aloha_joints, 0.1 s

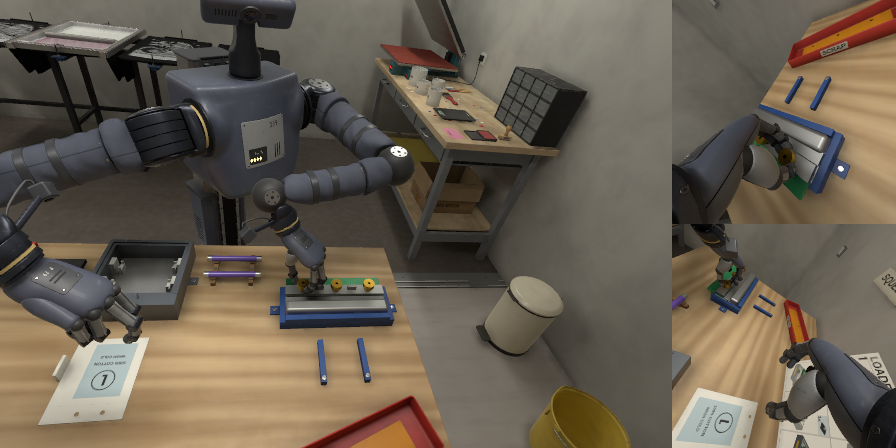R joints 122 115 -99 118 107 -82 -32, 326 -462 200, 0 0 -100, 80 60 1, 62, tips 15 8 125, 24 86 125, 6 86 125, -10 40 66, -22 39 60. L joints 83 -6 -99 110 53 -109 129, 378 -97 68, 0 0 -100, -96 -28 0, 19, tips 15 -30 124, 24 -64 125, 6 -65 125, -10 -43 56, -22 -42 51. Torso joints 698. Base. Camera 733 -496 670, -46 64 -61, 74 66 13
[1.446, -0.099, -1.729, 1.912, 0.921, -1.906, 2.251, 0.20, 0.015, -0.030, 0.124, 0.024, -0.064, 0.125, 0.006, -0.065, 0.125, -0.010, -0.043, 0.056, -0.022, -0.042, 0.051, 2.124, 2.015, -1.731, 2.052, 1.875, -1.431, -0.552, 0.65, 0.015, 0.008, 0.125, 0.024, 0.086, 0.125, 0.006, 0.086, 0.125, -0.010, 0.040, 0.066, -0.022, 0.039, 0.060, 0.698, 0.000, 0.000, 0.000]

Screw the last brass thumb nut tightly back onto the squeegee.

[1.454, 0.053, -1.738, 2.059, 0.767, -1.643, 1.828, 0.05, 0.015, -0.041, 0.121, 0.023, -0.060, 0.124, 0.006, -0.058, 0.122, -0.010, -0.043, 0.056, -0.021, -0.041, 0.051, 2.124, 2.014, -1.730, 2.049, 1.876, -1.433, -0.553, 0.65, 0.015, 0.008, 0.125, 0.024, 0.086, 0.125, 0.006, 0.086, 0.125, -0.010, 0.040, 0.065, -0.021, 0.039, 0.060, 0.697, 0.000, 0.000, 0.000]
